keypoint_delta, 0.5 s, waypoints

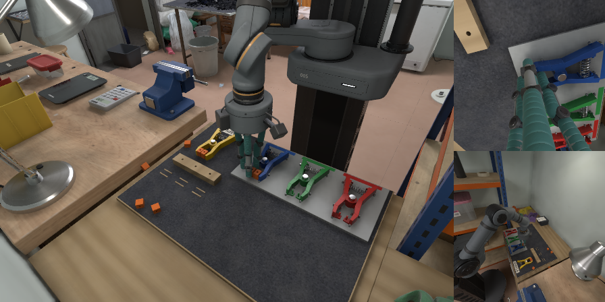R 26 483 499, 0 100 -1, 15 1 99, 21. Base. Camera 529, -4 65 76, 100 7 0

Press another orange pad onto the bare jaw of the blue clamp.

R500507500502499512498499488 B500500500
